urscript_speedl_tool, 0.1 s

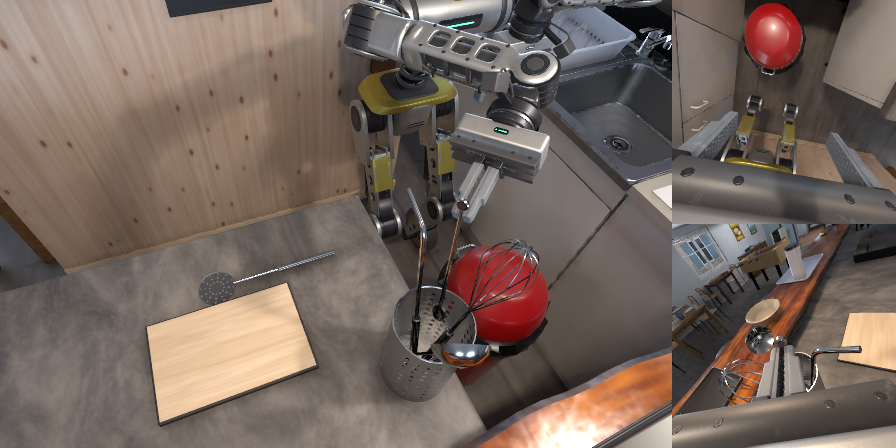R 174 423 353, -49 37 -79, -80 16 58, 4. L 365 543 782, 0 100 0, -93 0 -36, 110. Camera 759, 2 79 61, 100 -3 0

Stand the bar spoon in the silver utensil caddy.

speedl(in_tool([-0.190, -0.007, 0.104, -0.08, -0.04, -0.19]), a=5) # right
rq_move(255) # right
speedl(in_tool([0.000, 0.000, 0.000, 0.00, 0.00, 0.00]), a=5) # left
rq_move(0) # left
